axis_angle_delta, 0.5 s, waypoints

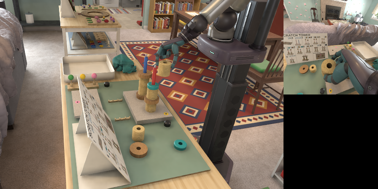R 441 151 344, 26 39 -88, 84 -54 1, 34, tips 15 13 124, 15 80 125, 7 45 63, -10 43 56, -22 42 51. Base. Camera 881 1063 773, -30 -81 -51, -95 31 8

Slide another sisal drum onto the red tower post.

position: 1.1 -8.0 4.0; rotation: 0.00 0.01 -1.00 9.1; gripper: 1.9; thumb: 0.1 1.3 -0.2; index: 0.1 -1.3 -0.2; middle: 0.0 0.0 0.0; ring: 0.0 0.0 0.0; little: 0.0 0.0 0.0
base: 0.1 0.0 0.0
